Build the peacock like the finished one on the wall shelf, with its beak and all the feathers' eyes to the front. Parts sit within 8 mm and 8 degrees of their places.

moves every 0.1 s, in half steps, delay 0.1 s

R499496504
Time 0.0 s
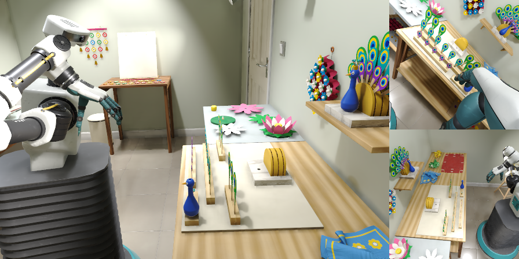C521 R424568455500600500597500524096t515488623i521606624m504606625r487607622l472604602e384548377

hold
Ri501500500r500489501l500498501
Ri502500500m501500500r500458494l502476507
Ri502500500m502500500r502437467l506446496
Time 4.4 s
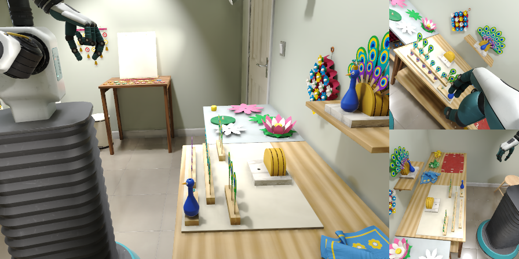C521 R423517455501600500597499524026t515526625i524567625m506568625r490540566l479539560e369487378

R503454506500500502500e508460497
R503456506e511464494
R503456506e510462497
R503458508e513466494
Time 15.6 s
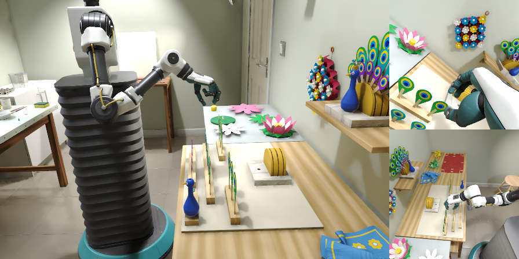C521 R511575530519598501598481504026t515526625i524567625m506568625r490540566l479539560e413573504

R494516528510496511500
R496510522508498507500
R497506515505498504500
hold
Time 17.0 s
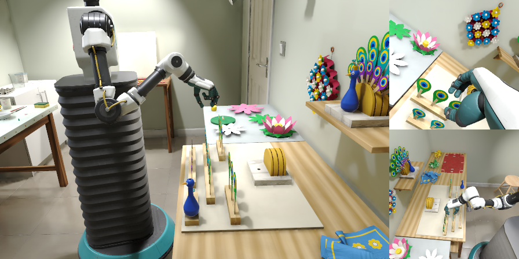C521 R509579536511599510599489505026t515526625i524567625m506568625r490540566l479539560e415575510

R491508500
R478522496501502502500
R460542489503502501500
R449558484504504503500
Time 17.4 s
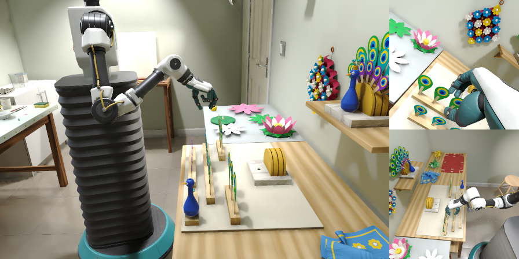C521 R507582536510599510599489504026t515526625i524567625m506568625r490540566l479539560e412575508

R441574481506504503500
R440582484507506505500
R449580488506504503500
R466572495506504503500
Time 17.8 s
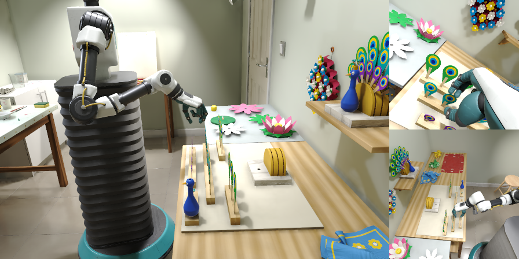C521 R495597532508599514600492501026t515526625i524567625m506568625r490540566l479539560e395570499

R479560499
R491544505
R497524504501502502500
R500510504
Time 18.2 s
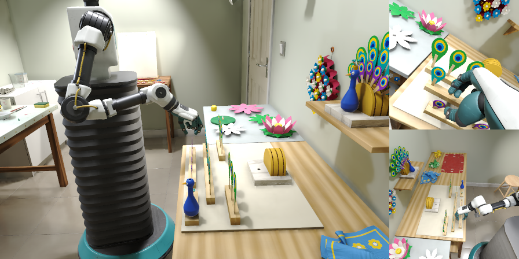C521 R491608532507598516600493499026t515526625i524567625m506568625r490540566l479539560e387570502

R502500504500500500500
hold
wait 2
R502500504t500502500m500499500
R505518509t500506500i500496500m500495500
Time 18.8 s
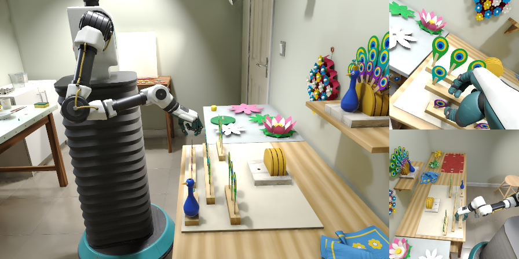C521 R492609532507598517600493499026t515526625i524567625m506568625r490540566l479539560e387571503

R506538515
R505544518t500505500i500496500m500495500
R504536516t500505500i500496500m500495500
R502520508t500505500i500496500m500495500
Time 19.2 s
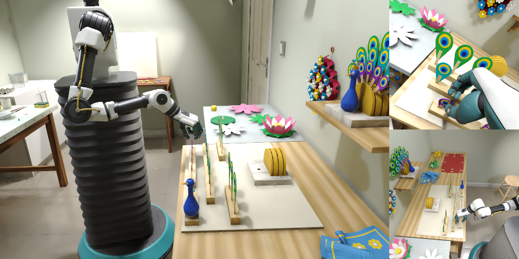C521 R492615534507598517600493499016t515532625i524564625m506563625r490540566l479539560e386574510

Rt500505500i500496500m500495500
Rt500505500i500496500m500495500
R501498502t500505500i500496500m500495500
Rt500505500i500495500m500495500
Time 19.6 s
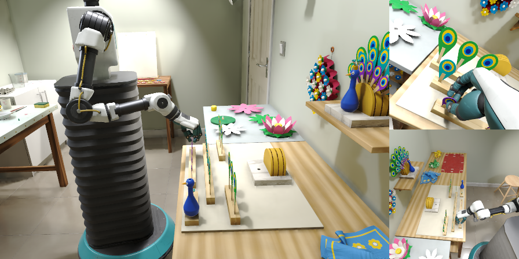C521 R492617534507598517600493499005t515538625i524559625m506556626r490540566l479539560e386575512

Ri500495500m500495500
Rt500501499i500495500m500499499
Rt500504498i500499499m500497498
R501498502t501512496i499497498m500495497r500500498l500500498
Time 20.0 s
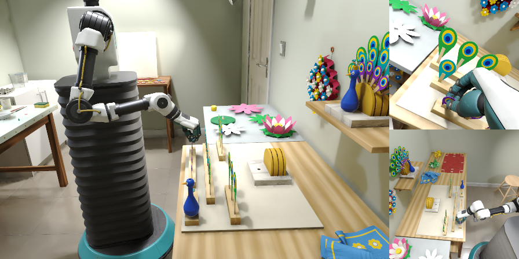C521 R492617535507598517600493499000t515540625i524554626m506553626r490540566l479539560e386575512

R501492502t501518493i498495497m500492496r500500497l501500497
R501472502t502519493i498493498m499491496
R503448501i499493497r500500497l501501497
R508424503498500501500i499493497r500500497
